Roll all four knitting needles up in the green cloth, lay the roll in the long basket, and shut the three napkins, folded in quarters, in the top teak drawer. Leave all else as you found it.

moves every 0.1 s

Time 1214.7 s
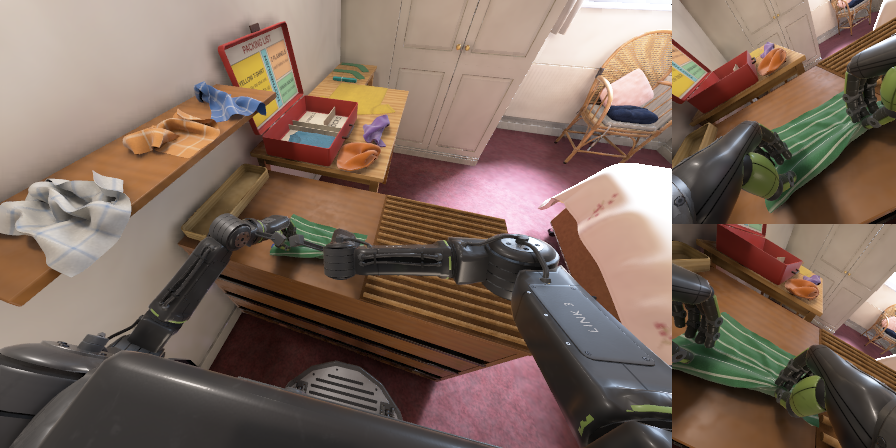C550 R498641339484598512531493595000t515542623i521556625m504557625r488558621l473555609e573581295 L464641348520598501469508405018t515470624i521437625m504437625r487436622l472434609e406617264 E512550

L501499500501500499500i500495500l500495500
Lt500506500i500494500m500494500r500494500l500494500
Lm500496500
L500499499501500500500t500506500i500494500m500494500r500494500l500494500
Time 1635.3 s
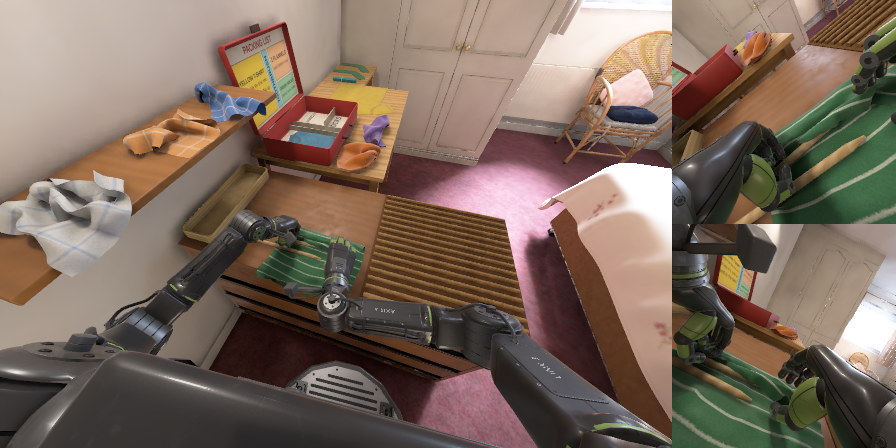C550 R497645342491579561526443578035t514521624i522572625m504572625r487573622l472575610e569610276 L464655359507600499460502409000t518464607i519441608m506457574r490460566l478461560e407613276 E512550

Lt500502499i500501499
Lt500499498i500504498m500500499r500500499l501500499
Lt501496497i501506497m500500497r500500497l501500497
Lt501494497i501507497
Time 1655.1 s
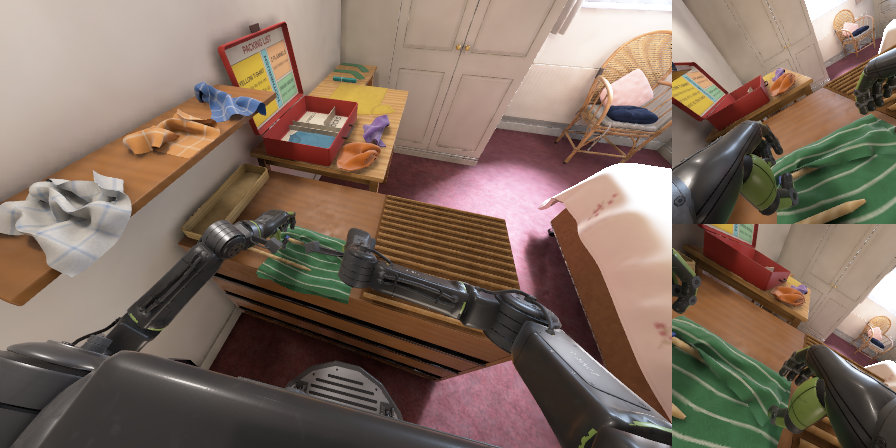C550 R509639340489597522531483593045t515517624i521576625m504577625r487577622l472579610e579603279 L466634350526595518469526409016t517475607i517431608m507457574r490460566l479461560e398612262 E512550

hold
hold
hold
R498502501498500501500t500503500i500499500m500499500
R496504503496500501500t501508500i500497500m500498500r500499500l500499500
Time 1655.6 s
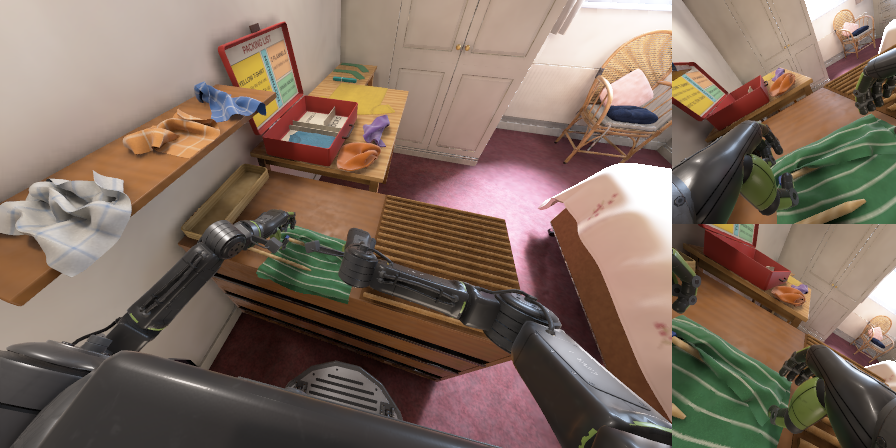C550 R509640340488597520531484594045t515517624i521576625m504577625r487577622l472579610e579603279 L466634350526595518469526409016t517475607i517431608m507457574r490460566l479461560e398612262 E512550

R494506505495500501500t500503500i500499500m500499500
R494506506495500501500t500507499i500496499m500497499r500498500l500498500
R495507504496500501500t500497500i500500501m500499500
R497507503497500500500i500501500
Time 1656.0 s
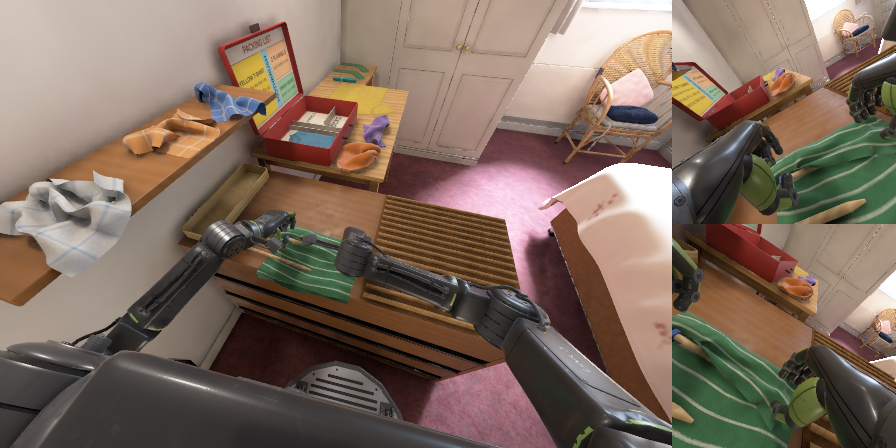C550 R506643342487598513531492595036t515523624i521573625m504574625r487575622l473577610e575603280 L466634350526595518469526409016t517475607i517431608m507457574r490460566l479461560e398612262 E512550

R499507501t500496501
R500506500
R500507498
R500507498501500500500t500501500
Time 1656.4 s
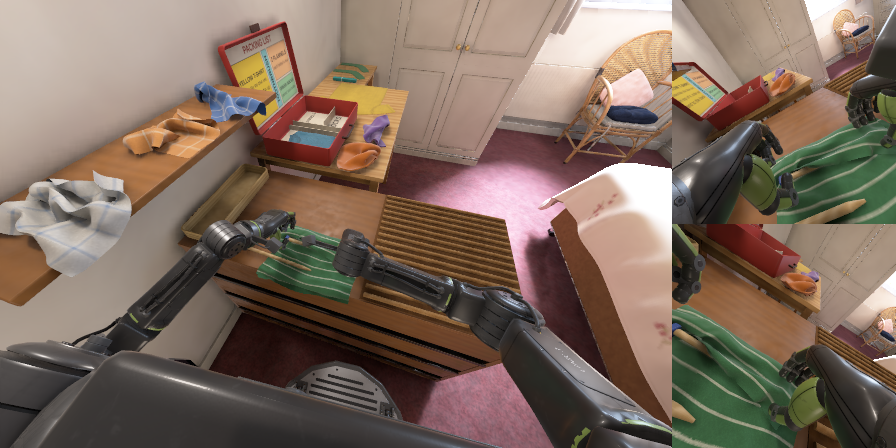C550 R506647342488599512531493595041t515519624i521575625m504575625r487575622l473577610e574604280 L466634350526595518469526409016t517475607i517431608m507457574r490460566l479461560e398612262 E512550

R500506499i500499500m500499500
R501505499501500500500
R501503499
R501502499
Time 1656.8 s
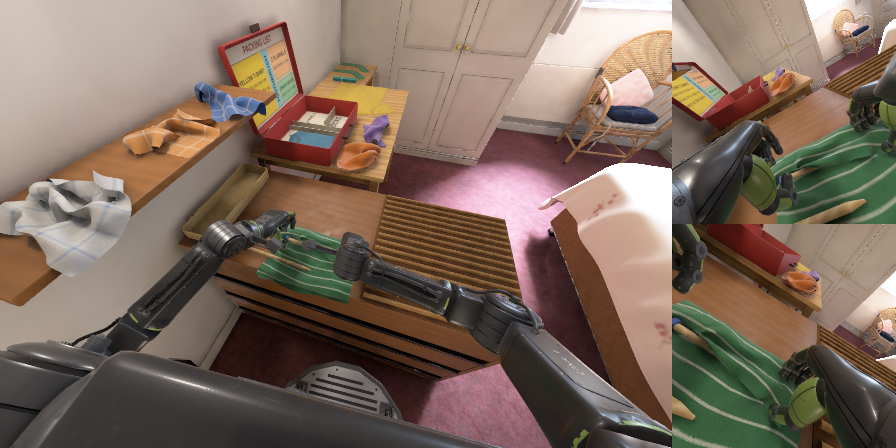C550 R506649342488598513531492595039t515520624i521574625m504574625r487575622l473577610e574605279 L466634350526595518469526409016t517475607i517431608m507457574r490460566l479461560e398612262 E512550

hold
hold
R500499499i500501500r500496500l500496500
Rt500505499i500499500m500499500r500494500l500494500e500498502
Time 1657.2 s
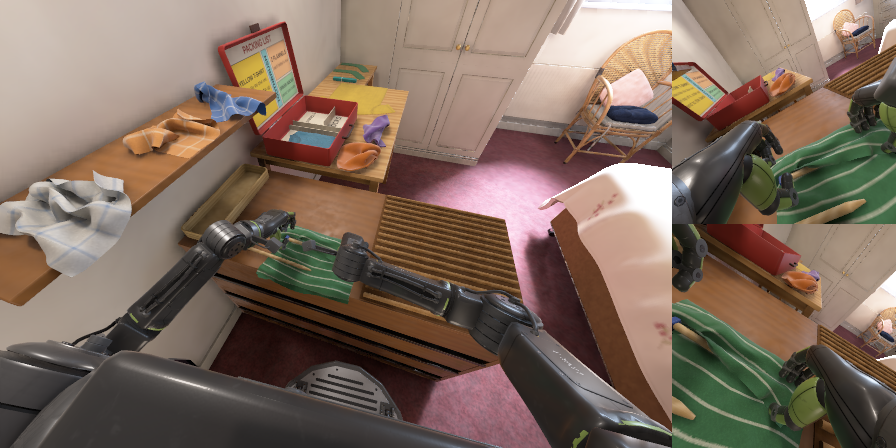C550 R506650342488598513531492595039t515520624i521574625m504574625r487573622l473575610e574605279 L466634350526595518469526409016t517475607i517431608m507457574r490460566l479461560e398612262 E512550

Rt500502500i500497500m500497500r500498500l500498500
Rt500505499i500498500m500499500r500498500l500498500
Rt500499500m500499500r500502500l500502500
Rt500505500i500499500m500499500r500497500l500497500
Rt500501500i500497500m500497500r500499500l500499500
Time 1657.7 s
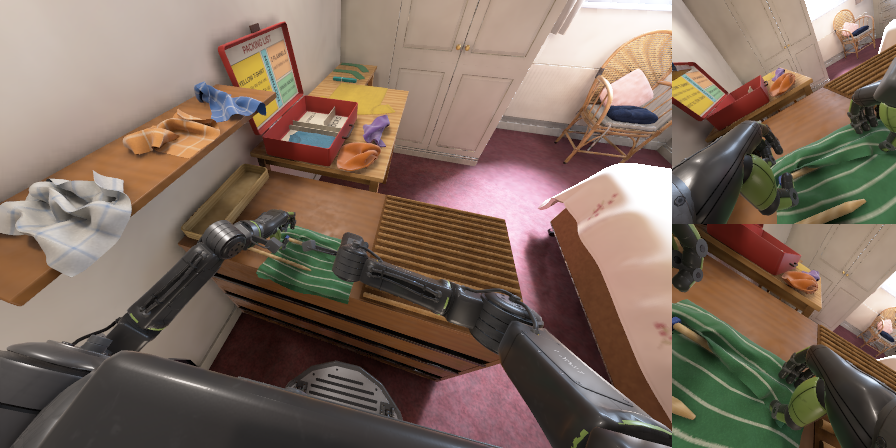C550 R506650342488598513531492595033t515524624i521572625m504572625r487571622l473573610e574604279 L466634350526595518469526409016t517475607i517431608m507457574r490460566l479461560e398612262 E512550

Rt500503500i500499500m500499500r500496500l500496500
Rt500499500i500498500m500498500r500501500l500500499
Rt500505500r500497500l500497500
Rt500501500i500497500m500496500r500499500l500499500
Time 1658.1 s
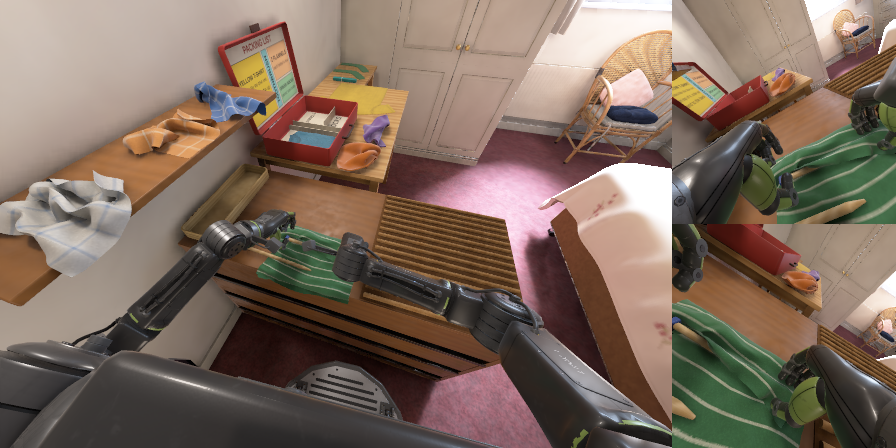C550 R506650342488598513531492595028t515527624i521569625m504569625r487568622l473570609e574604279 L466634350526595518469526409016t517475607i517431608m507457574r490460566l479461560e398612262 E512550

Rt500502500i500499500m500499500r500496500l500497500
Rt500506498i500497499m500498499r500496500l500497500
Rt500502500i500497500m500497500r500498500l500498500
Rt500501501i500498501m500496501r500497500l500497500
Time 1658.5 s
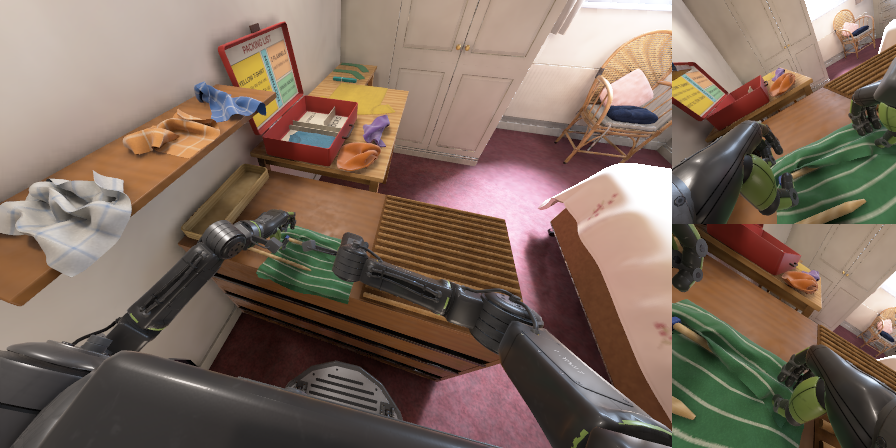C550 R506650342488598513531492595019t515531623i521565625m504565625r487564622l473566609e574604279 L466634350526595518469526409016t517475607i517431608m507457574r490460566l479461560e398612262 E512550

Rt499500502i500498501m500496501
R501498500t500502501i500496501m500495500r500497500l500497500
Rt500501500i500497500m500499500r500497500l500497500
Rt500506498i500496499m500497499r500495500l500494500
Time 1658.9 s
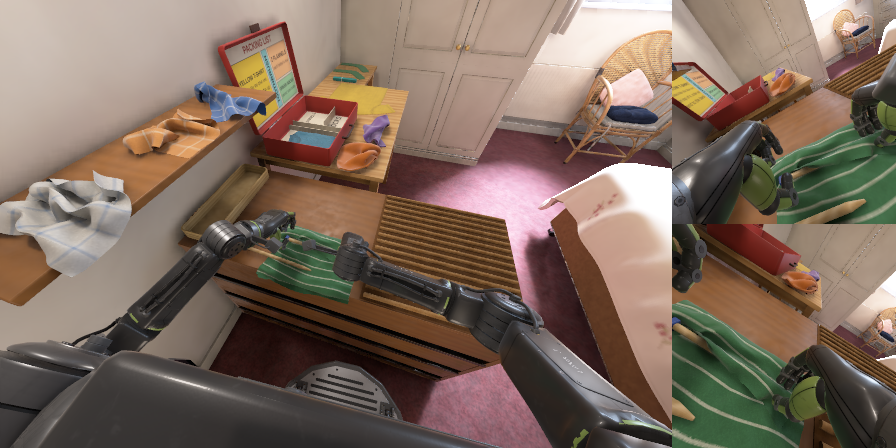C550 R506650342488598513531492595014t515532625i521562626m504561626r487560622l473562609e574604280 L466634350526595518469526409016t517475607i517431608m507457574r490460566l479461560e398612262 E512550

R501499499499500500500t500502500m500499500r500497500l500497500
Rt500505498i500496499m500498499r500496500l500496500
Rt500502500i500497500m500497500r500500499l499500500
R500498499500500501500t500502499i500499500m500499500r500498500l500498500
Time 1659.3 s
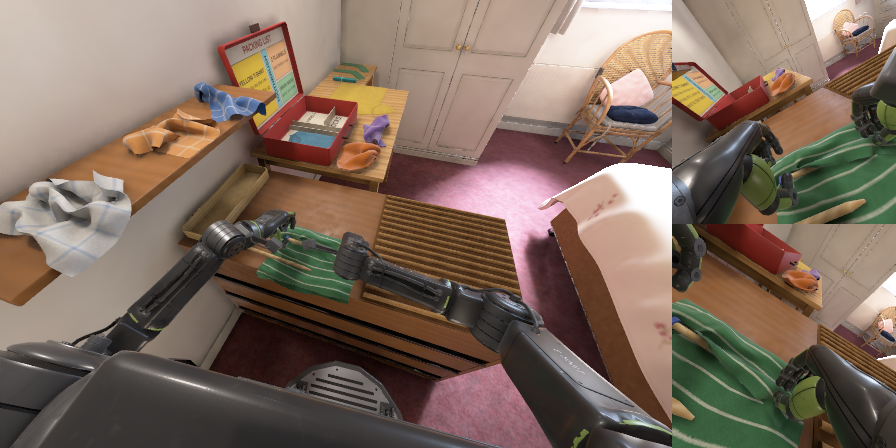C550 R506650342488599512531493595007t515537623i521558625m504559625r487556622l473558609e574604280 L466634350526595518469526409016t517475607i517431608m507457574r490460566l479461560e398612262 E512550

R500498499499500501500t501507498i500498499m500498499
Rt501514495i500494497m500496498r500498500l500498500
Ri500494498
hold
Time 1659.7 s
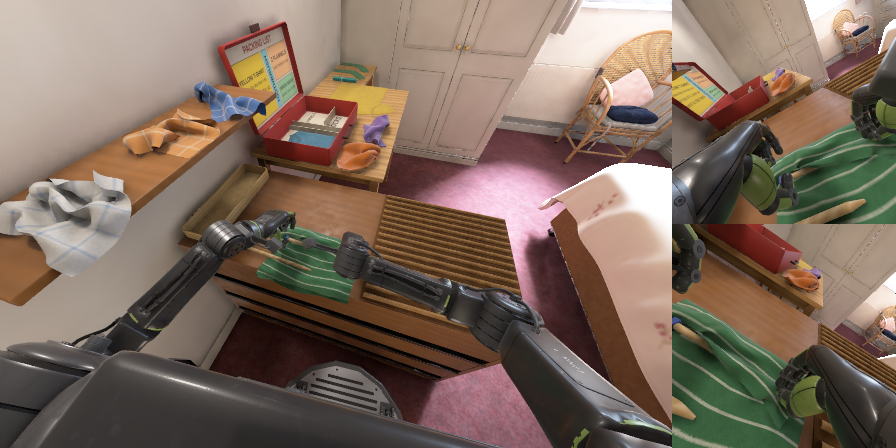C550 R506649342487599511531494595000t516546621i521555623m504555623r487555622l473557609e574604280 L466634350526595518469526409016t517475607i517431608m507457574r490460566l479461560e398612262 E512550

Rr500499500l500499500
Rt501506498
Rm500499500
Ri499495498r500499500l500499500
hold
Rt501506498m501499500
hold
Rr500499500
Ri500494498l500499500
Rt501507497m500498499
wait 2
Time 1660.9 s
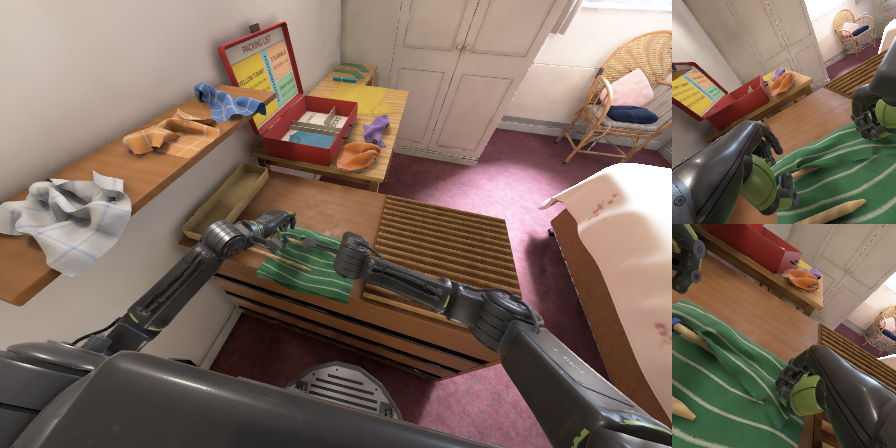C550 R506649342487599511531494595000t515547621i521556624m505553623r487552622l473554609e574604280 L466634350526595518469526409016t517475607i517431608m507457574r490460566l479461560e398612262 E512550

R501496500m500499500
R501493501501500500500
R502491501502500501500
R502490501
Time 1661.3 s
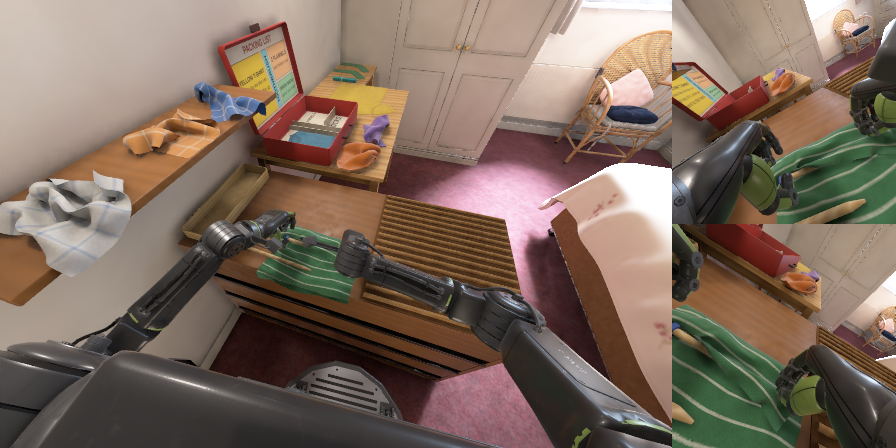C550 R506647343486598512531492595000t515547621i521556624m505554624r487552622l473554609e575604280 L466634350526595518469526409016t517475607i517431608m507457574r490460566l479461560e398612262 E512550

R502489501501500501500t500495503i500499501m499498501r500495500l500496500
R501489501502500501500l500495500
R501490501t500497503i500498501m500497501r501500500l500499500
R502490501t500501501i500496500r500502500l500502500
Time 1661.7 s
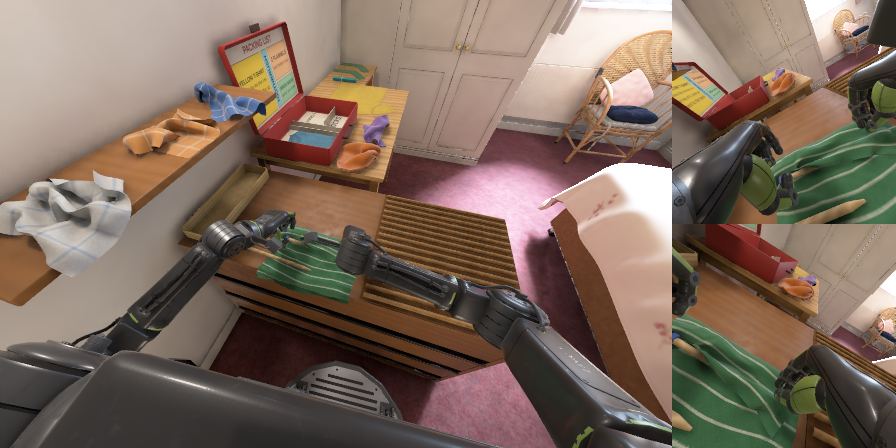C550 R506643344485598514531491595000t515542624i521555626m504551625r488550622l473551609e575603280 L466634350526595518469526409016t517475607i517431608m507457574r490460566l479461560e398612262 E512550

R502492501501500500500i500495500r500502500
R501495500t501507498i500496499m500498499
Rt500505498i500498499
hold
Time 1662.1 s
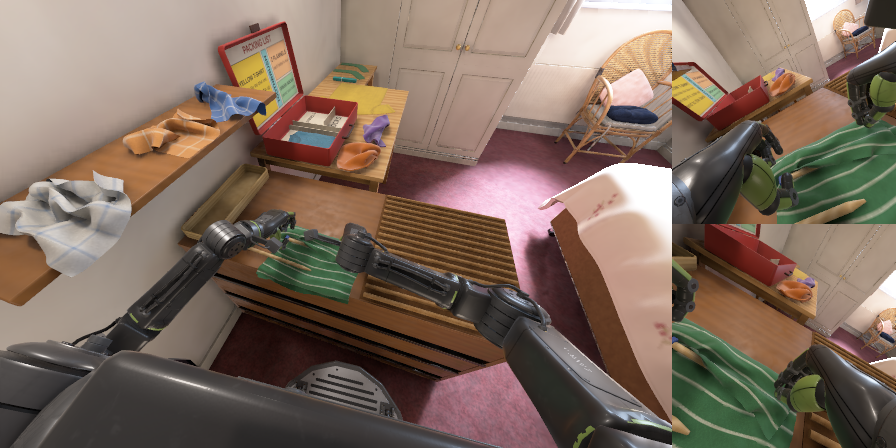C550 R506641344486598515531490594000t515543624i521554626m504550625r487551622l473553610e576602281 L466634350526595518469526409016t517475607i517431608m507457574r490460566l479461560e398612262 E512550

Rt500504499
Rm500499500r500501500
R501500497499500500500t500500499i500500499m500503500r500504500l500503500
R502502495498500500500t500493500i500505500m500508501r500508500l500507500
R502503494498500500500t500486500i500510500m500510500r500508499l500511500
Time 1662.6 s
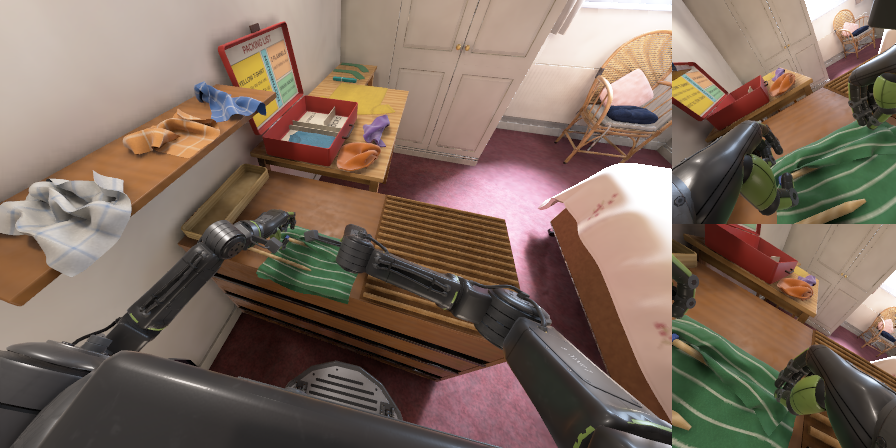C550 R507642343486598513531492595002t515539624i521557625m504556626r487556621l473558609e576602281 L466634350526595518469526409016t517475607i517431608m507457574r490460566l479461560e398612262 E512550

R501503493497500500500t500490500i500507500m500508500r500508500l500506500
R501503493497500499500t500488500i500511500m500512500r500512500l500509500
R501503494498500499500t500493500i500506500m500508500r500509501l500508500
R501504495498500500500t500489500i500510500m500511500r500511500l501510500
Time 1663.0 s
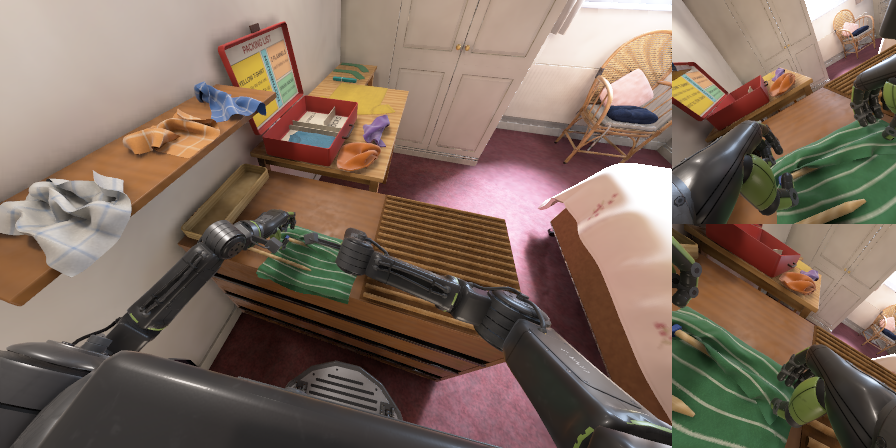C550 R507644340486599509531495595027t515526624i521568625m504568626r487569622l473569610e576603280 L466634350526595518469526409016t517475607i517431608m507457574r490460566l479461560e398612262 E512550

R501504497l500509500
R502504499
R501505499
R501506499
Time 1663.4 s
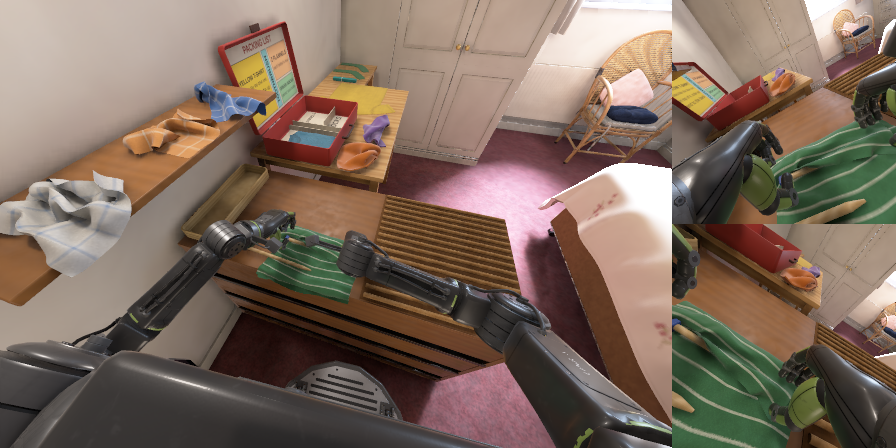C550 R507646340486599508531496595040t515519624i521574625m504574626r487575621l473577610e576604279 L466634350526595518469526409016t517475607i517431608m507457574r490460566l479461560e398612262 E512550

R500507499
R500508499
R500507499
R501506499
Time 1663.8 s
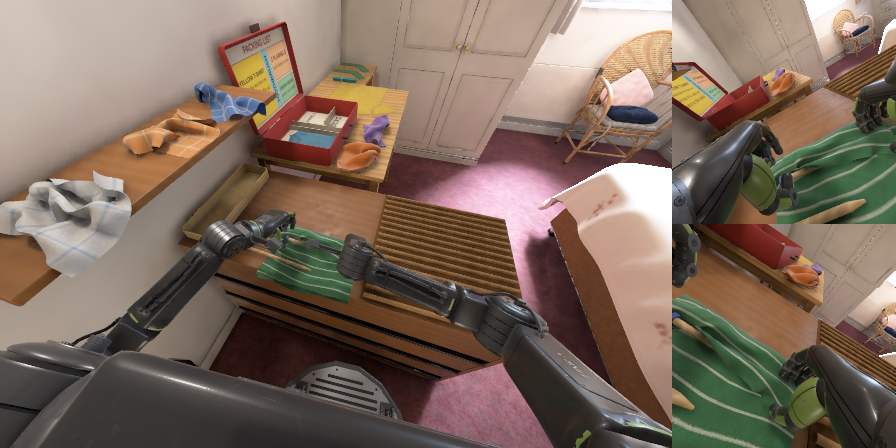C550 R507650340486599508531496595040t515519624i521574625m504574626r487575621l473577610e576605278 L466634350526595518469526409016t517475607i517431608m507457574r490460566l479461560e398612262 E512550

R501505499
R501504500
R500503500
R500501499
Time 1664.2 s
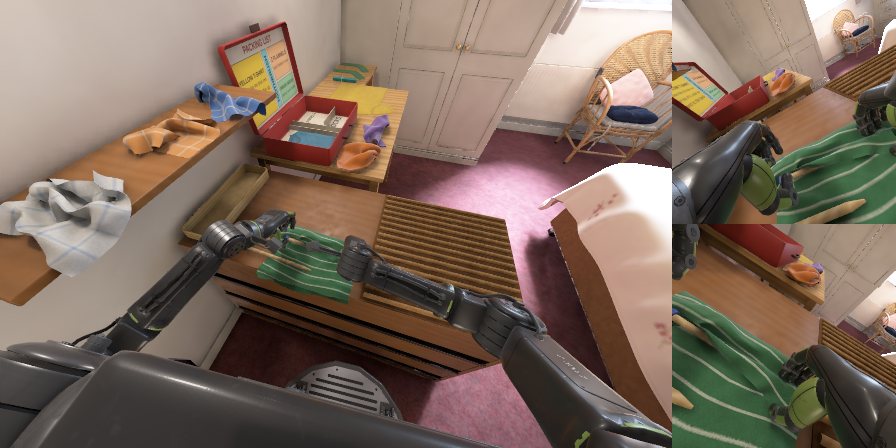C550 R507652340486599508531496595040t515519624i521574625m504574626r487575621l473577610e575606277 L466634350526595518469526409016t517475607i517431608m507457574r490460566l479461560e398612262 E512550

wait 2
Rt500502500i500499500m500498500r500498500l500498500
Rt501506499i500497499m500498499r500494500l500494500
Rt501513498i499494499m500496499r500494500l500494500
Rt501515497i499492499m500496499
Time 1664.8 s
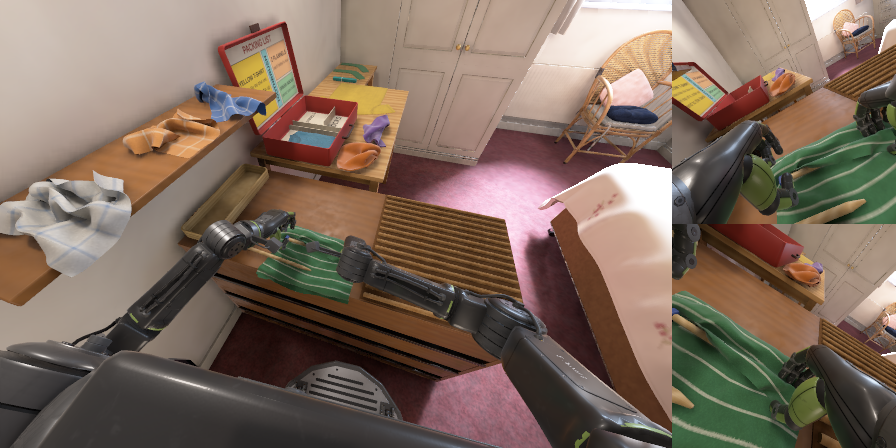C550 R507652340486599508531496595034t515523624i521572625m504572625r487571621l473573610e575606277 L466634350526595518469526409016t517475607i517431608m507457574r490460566l479461560e398612262 E512550

Rt501512497m500496499r500497500l500497500
Ri500495499m500496499r500497500l500496500
Rt500502500i500497500m500497500r500496500l500496500
Rt499499501l500497500
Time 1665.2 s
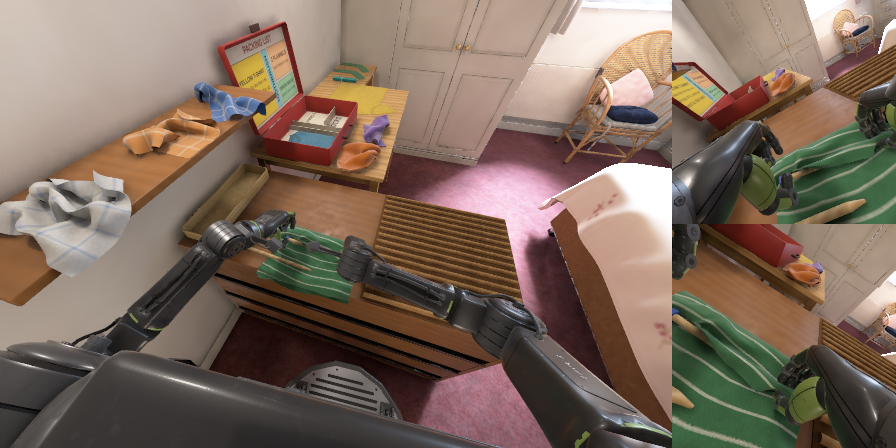C550 R507652340486599508531496595013t516537621i520563624m504567624r487566621l473567610e575606277 L466634350526595518469526409016t517475607i517431608m507457574r490460566l479461560e398612262 E512550

Rm500498500r500497500l500498500
Rt500504500i500497500m500497500r500497500l500497500
Ri500496499m500497500
Rt501509498i500494499m500496500r500498500l500497500
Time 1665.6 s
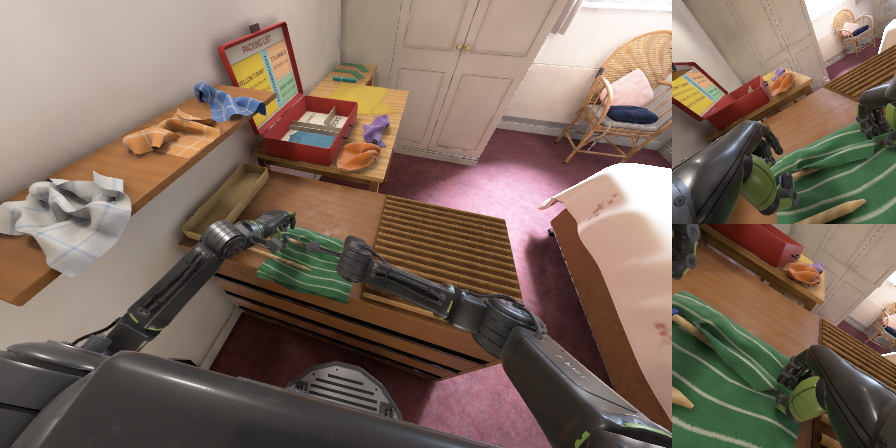C550 R507652340486599508531496595009t516539622i520561624m504564624r487562621l473564610e575606277 L466634350526595518469526409016t517475607i517431608m507457574r490460566l479461560e398612262 E512550

Rt500506499r500497500l500497500
R501500500t500503500i500497500
Rt499497501i500499500r500497500l500497500
Rt499498501i500498500r500497500
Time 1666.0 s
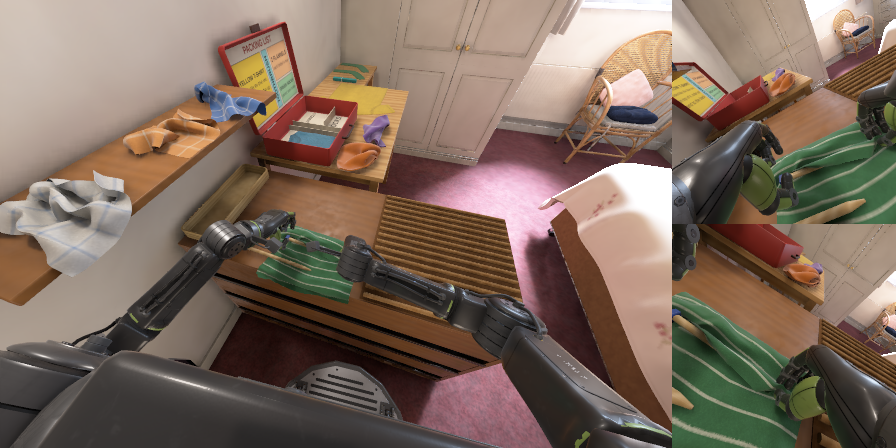C550 R507652341486599509531496595006t516540622i521561625m504561624r487559621l473561610e575606278 L466634350526595518469526409016t517475607i517431608m507457574r490460566l479461560e398612262 E512550

Rm500499500
hold
Rt500503499i500497499m500499500r500499500l499499500
Rt500498501i501500500m500502501
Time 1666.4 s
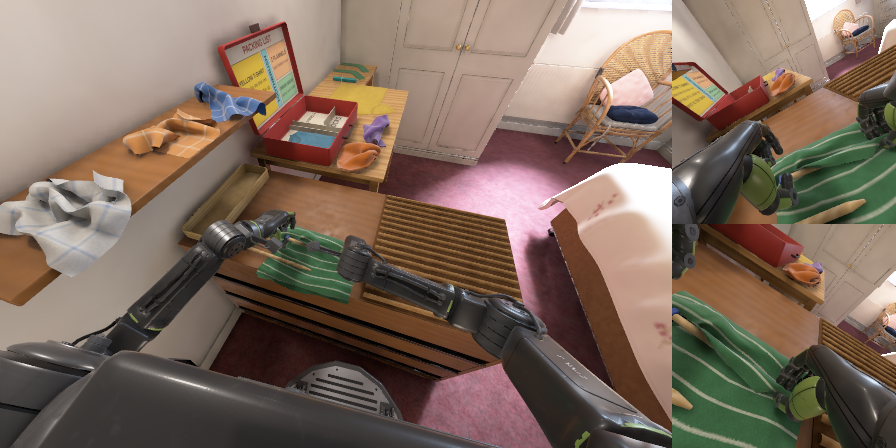C550 R507652340486599508531496595009t515536623i521561625m504560624r487557622l473559610e575606277 L466634350526595518469526409016t517475607i517431608m507457574r490460566l479461560e398612262 E512550

Rt500505499i500497499m500500501
hold
hold
hold
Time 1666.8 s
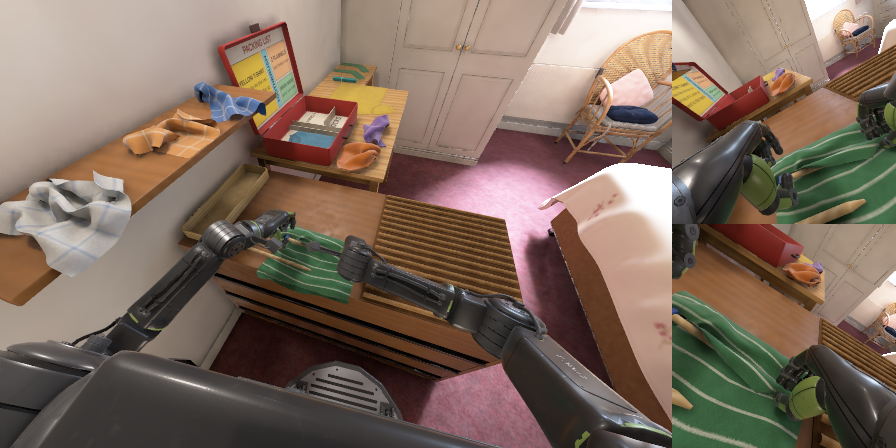C550 R507652340486599508531496595009t515537624i521561625m504561625r487557622l472558610e575606277 L466634350526595518469526409016t517475607i517431608m507457574r490460566l479461560e398612262 E512550

R500498499i500496499
hold
Rr500499500l500499500
hold
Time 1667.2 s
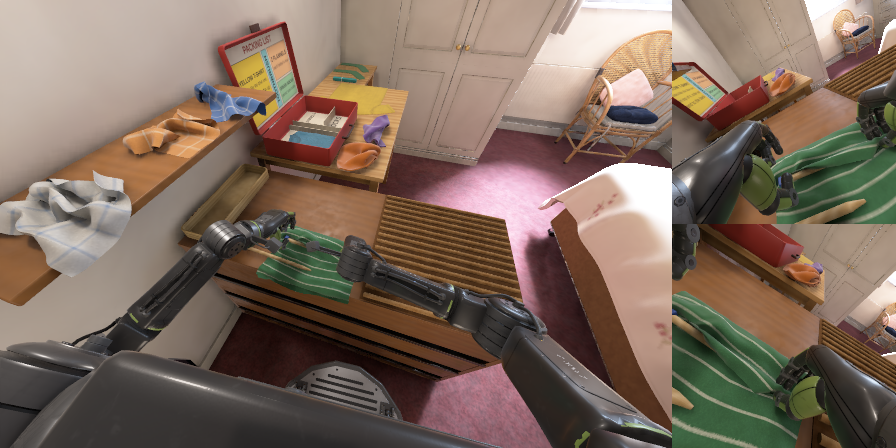C550 R507652340486599508531496595008t515537623i521560625m504560625r487556622l472558610e575606278 L466634350526595518469526409016t517475607i517431608m507457574r490460566l479461560e398612262 E512550

hold
hold
hold
hold
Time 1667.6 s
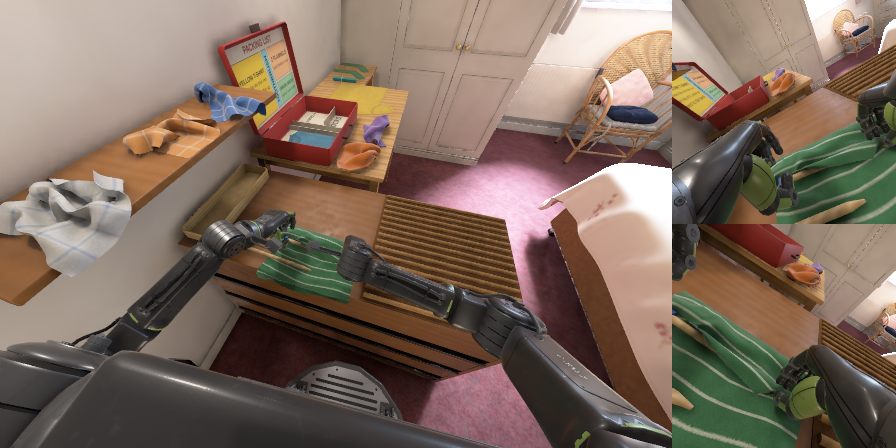C550 R507652340486599509531496595007t515538623i521560625m504560625r487556622l472558610e575606278 L466634350526595518469526409016t517475607i517431608m507457574r490460566l479461560e398612262 E512550

hold
Rm500499499
hold
hold
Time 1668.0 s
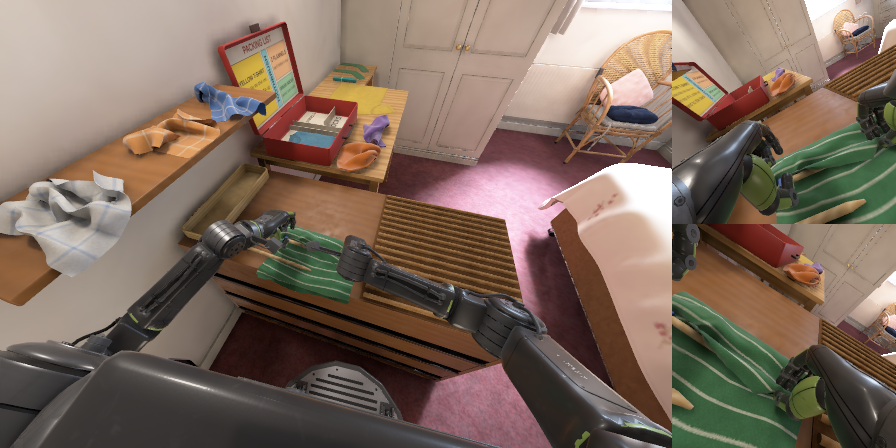C550 R507652340486599509531496595007t515538623i521559625m504560624r487556622l472558610e575606278 L466634350526595518469526409016t517475607i517431608m507457574r490460566l479461560e398612262 E512550

R501499499
R501497499
R501496499
R501495499
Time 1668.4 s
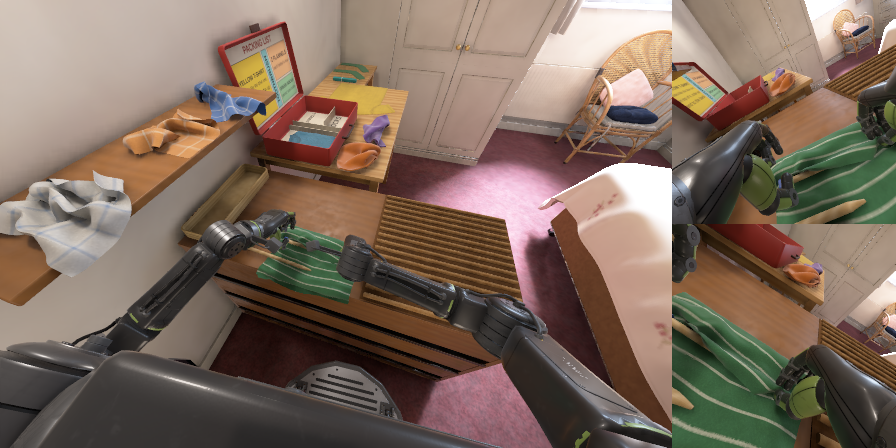C550 R507651340486599508531496595004t515540623i521558624m504560624r487556622l472558610e575606278 L466634350526595518469526409016t517475607i517431608m507457574r490460566l479461560e398612262 E512550

R501495500t500503499i500498500
R501494500t500503499m500499500
R500493499t500504499i500498500e501496504
R500493499501500500500t501505499i500497499m500498500r500499500
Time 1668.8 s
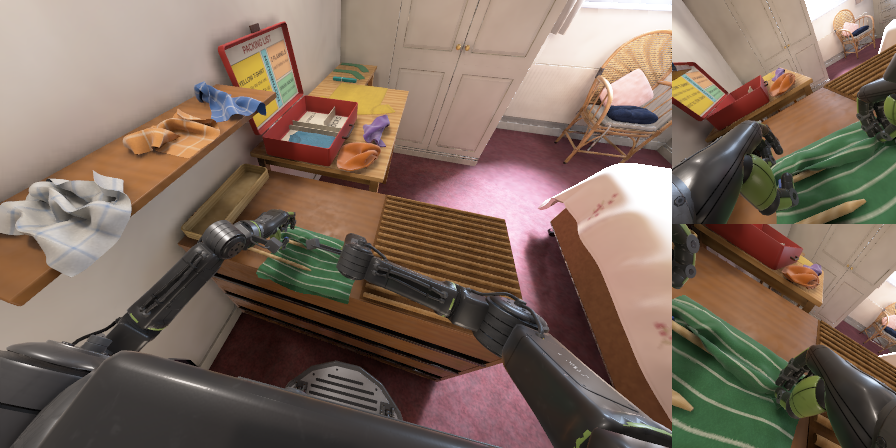C550 R507649340486599508531496595000t515543622i521556625m504559624r487556622l472558610e576605278 L466634350526595518469526409016t517475607i517431608m507457574r490460566l479461560e398612262 E512550

R500494500t501506499i500496499l500499500
R501494499t501507498i500495499m500498500r500498500
R501494499t501508497i499494498m500497499l500498500
R501495500t501510496i499492497m500497499r500498500
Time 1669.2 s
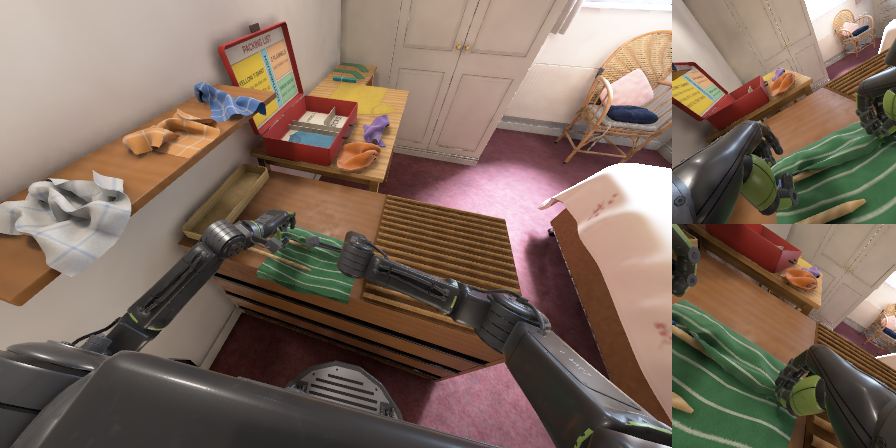C550 R507647340486599509531495595000t516544622i521557625m504557624r487554622l472556610e576604279 L466634350526595518469526409016t517475607i517431608m507457574r490460566l479461560e398612262 E512550

R500495500t501511496m500497499l500498500
R500495499501500500500t502512495i500491497
R500495499t502513495i500490497m501497499
Rt502513494m501497499
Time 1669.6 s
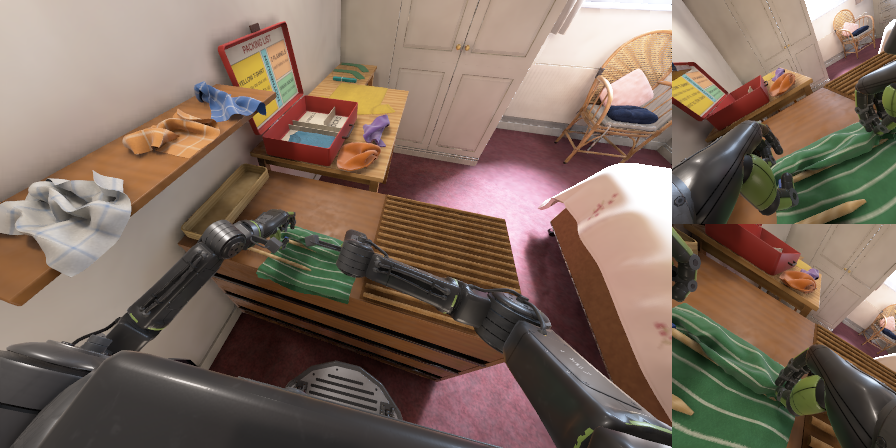C550 R507645341487599510531495595000t516545622i521557625m504555624r487553622l472554610e576604279 L466634350526595518469526409016t517475607i517431608m507457574r490460566l479461560e398612262 E512550

Rm500497499r500499500
R501498499t502513494i499489496l500499500
hold
hold
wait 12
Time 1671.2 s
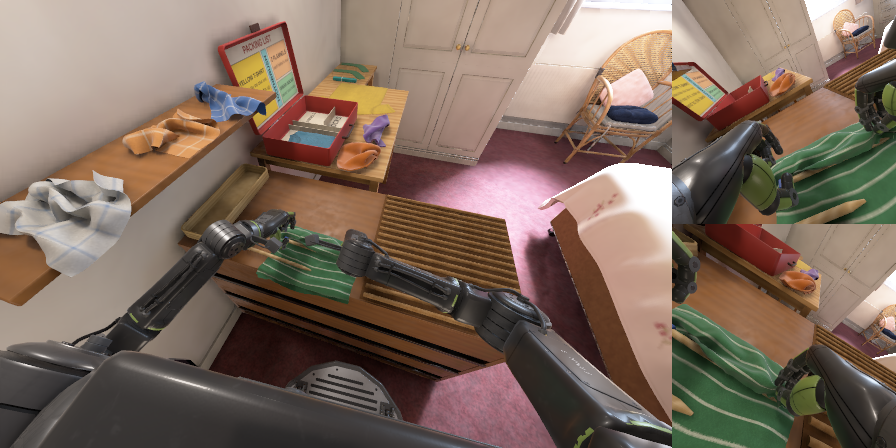C550 R507645341486599510531495595000t516545622i522556625m504554624r487552622l472554610e576604279 L466634350526595518469526409016t517475607i517431608m507457574r490460566l479461560e398612262 E512550

R501497501
R502494503
R503491504501500500500
R504490503
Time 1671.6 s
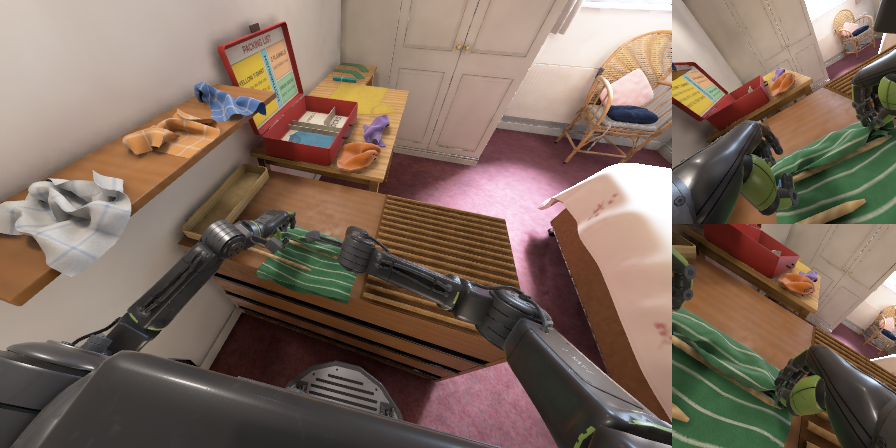C550 R508642342487599511531494595000t516545622i522556625m504554624r487552622l472554610e576603280 L466634350526595518469526409016t517475607i517431608m507457574r490460566l479461560e398612262 E512550

R505490504502500501500
R505490505
R505490505501500501500
R504490506501500501500
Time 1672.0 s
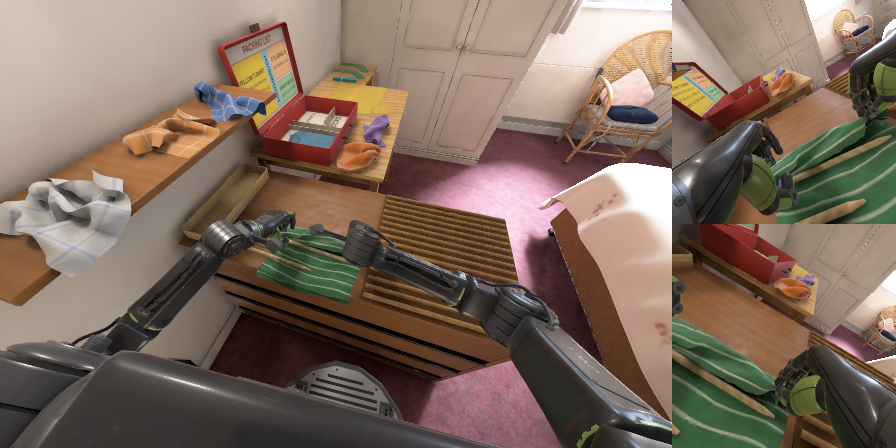C550 R510638345485598512531493595000t516545622i522556625m504554624r487552622l472553610e578601281 L466634350526595518469526409016t517475607i517431608m507457574r490460566l479461560e398612262 E512550

R504491506502500501500
R505493506
R505494507502500500500
R505495508502500501500e504494503
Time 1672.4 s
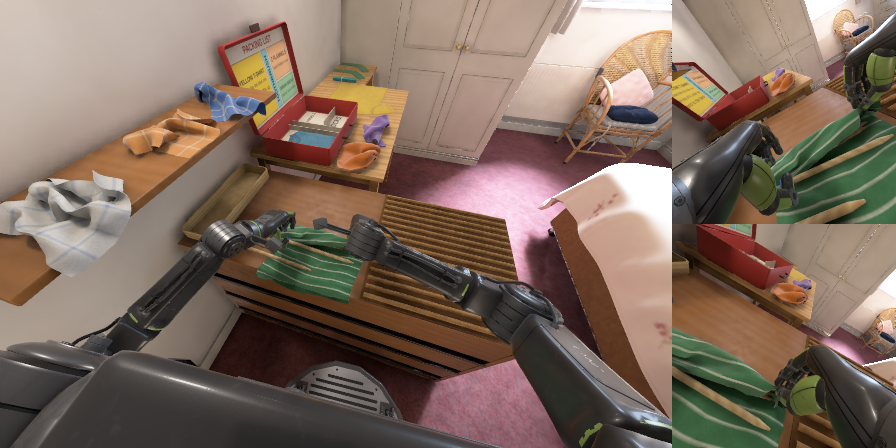C550 R511636348485598514531491595000t516545622i522556625m504554624r487552622l472553610e579600281 L466634350526595518469526409016t517475607i517431608m507457574r490460566l479461560e398612262 E512550

R506496509502500501500
R507496510502500501500
R507496510502500500500
R506496510502500500500
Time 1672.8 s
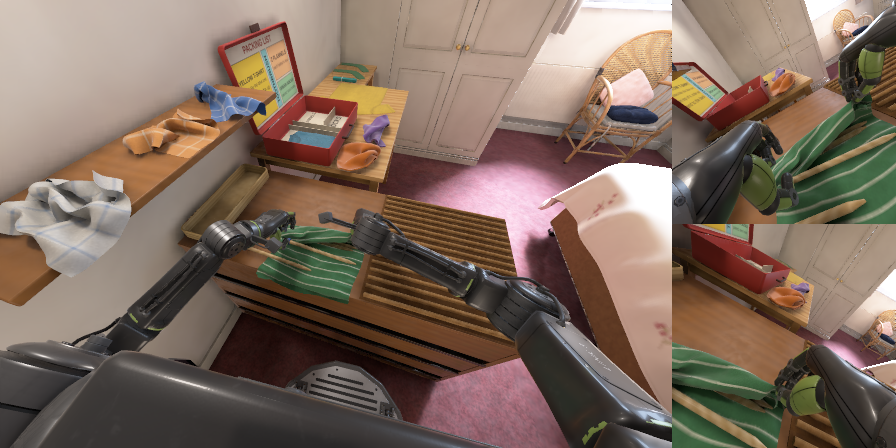C550 R514635353484597517531488594000t516545622i522556625m504554624r487552622l472553610e581598282 L466634350526595518469526409016t517475607i517431608m507457574r490460566l479461560e398612262 E512550

R506497510502500501500
R506497509502500501500
R505497507
R503498505501500500500
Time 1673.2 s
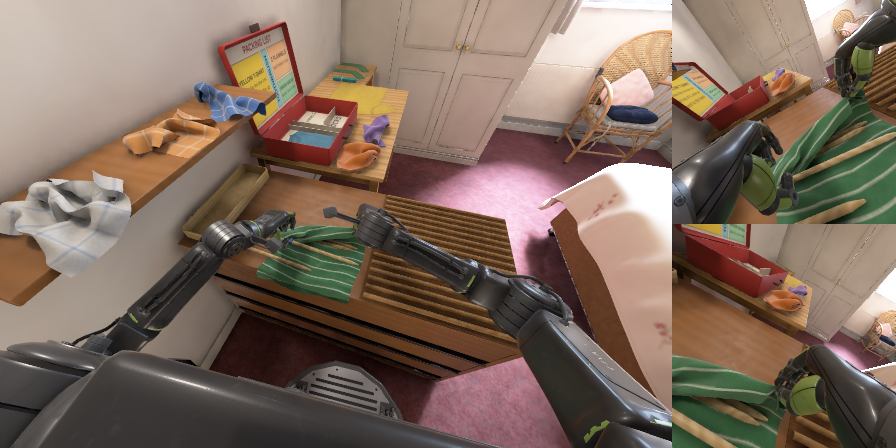C550 R516634357483597519531487594000t516545622i522556625m504554624r487552622l472553610e581597282 L466634350526595518469526409016t517475607i517431608m507457574r490460566l479461560e398612262 E512550

R502498503
R501498500501500500500
hold
hold
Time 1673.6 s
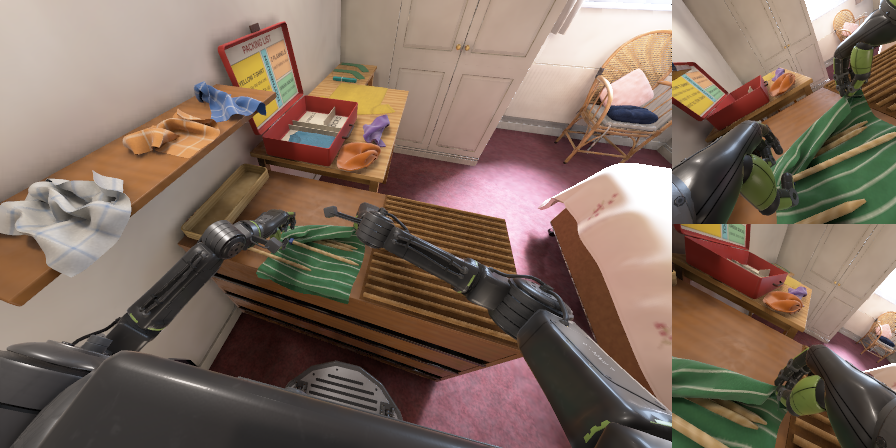C550 R516634358483597520531486594000t516545622i522556625m504554624r487552622l472553610e581597283 L466634350526595518469526409016t517475607i517431608m507457574r490460566l479461560e398612262 E512550

hold
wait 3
L504501499499500501500
L508504500497501502500t500499500i500501500
L511507500496501503500
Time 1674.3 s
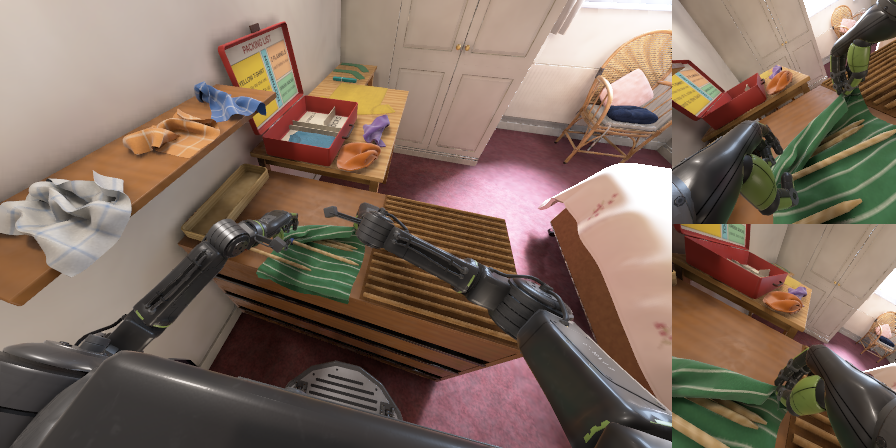C550 R516634358483597520531486594000t516545622i522556625m504554624r487552622l472553610e582597283 L468635350525596515468523408016t517475607i517431608m507457574r490460566l479461560e399613264 E512550

L513507501496501504500
L514508500495502504500t501497499i501503499m500500499r500500499l500500499
L515509500495502504500t500499500i500501500m499500500r500501500l501500500
L515510500495502505500t500497499i500504499m500500499r500500499l500500499
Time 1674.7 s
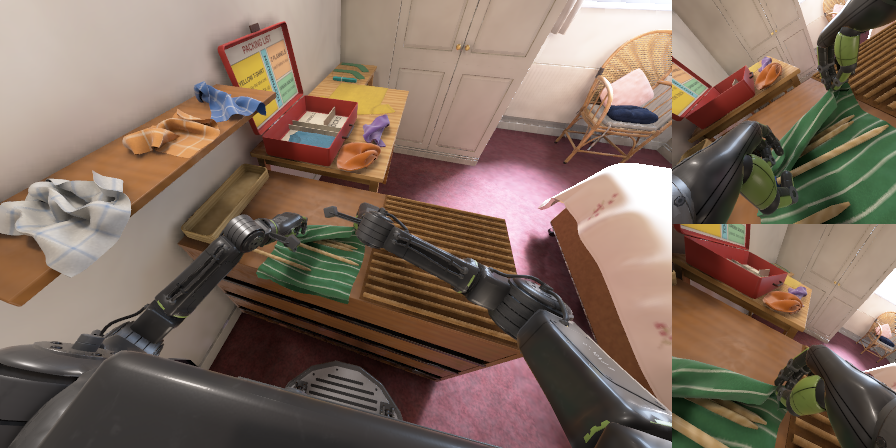C550 R516634358483597520531486594000t516545622i522556625m504554624r487552622l472553610e581597282 L474640350519598508465514408013t517473606i517433608m506457574r490460566l479461559e405615269 E512550

L514510501495502505500t500499500i500501500m500500501r500500501l500500501
L513510501495501504500t500498499i500503499m500500499r500500499l500500499
L512509501495501504500t501499501i500500501m500500501r500500501l500500501
L511509500496501504500t500499500i500502500m500499500r500500499l501500500
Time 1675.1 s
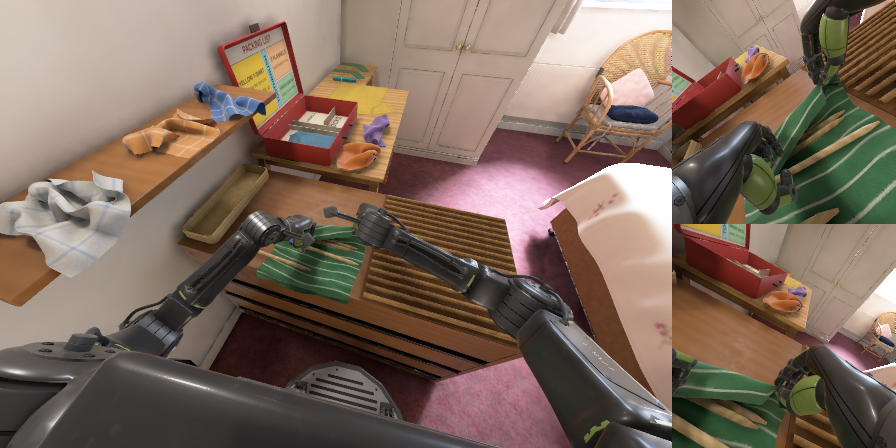C550 R516634357483597520531486594000t516545622i522556625m504554624r487552622l472553610e581597282 L479645351512599500462504408010t517471606i518435608m506457574r490460566l479461560e411616275 E512550

L508509500498501503500t500500501i500500501m500500501r500500501
L506508500498500503500
L504508500
L504508500499499502500
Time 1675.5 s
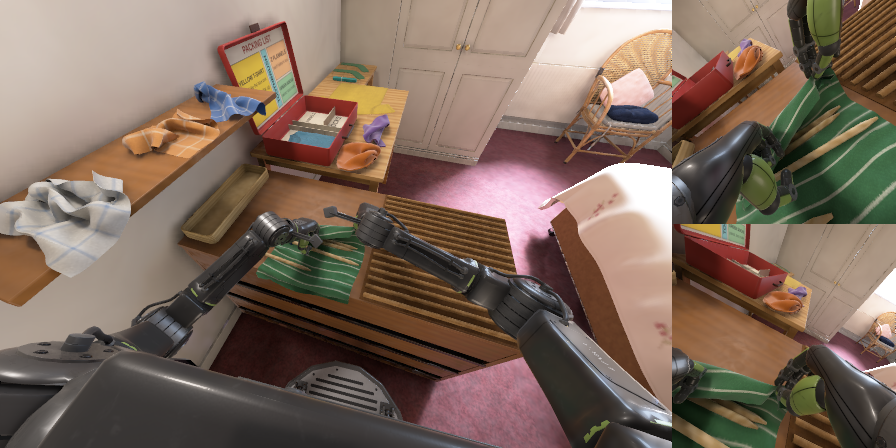C550 R516634357483597520531486594000t516545622i522556625m504554624r487552622l472553610e581597282 L481649351509600497462500408010t517471607i518435608m506457574r490460566l479461560e414617277 E512550

L503507500499500503500
L502507501
L502507500500500501500
L501507499
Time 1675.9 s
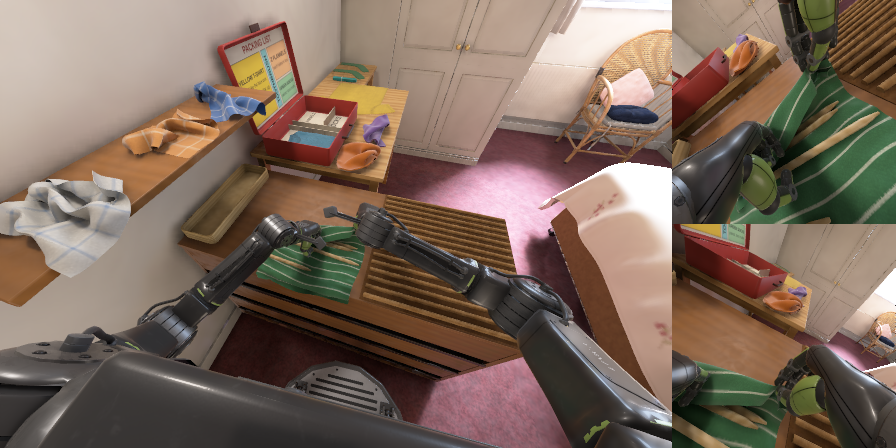C550 R516634357483597520531486594000t516545622i522556625m504554624r487552622l472553610e581597282 L482652351506600496462499408010t517471607i518435608m506457574r490460566l479461560e416618278 E512550

L500507499
L500506499
L501505499
L501505499
